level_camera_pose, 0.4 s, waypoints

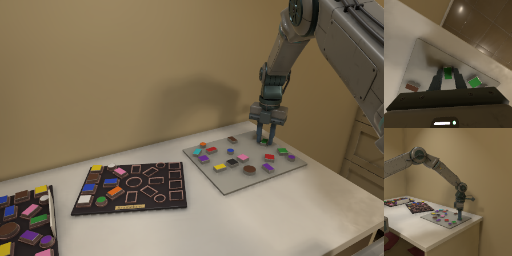R 242 444 798, -1 100 -1, 88 0 -48, 28. Base. Camera 469, 0 45 89, 100 1 0
R560611450499600499588500452028 B500500500

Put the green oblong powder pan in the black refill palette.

R560611450499600499588500453014
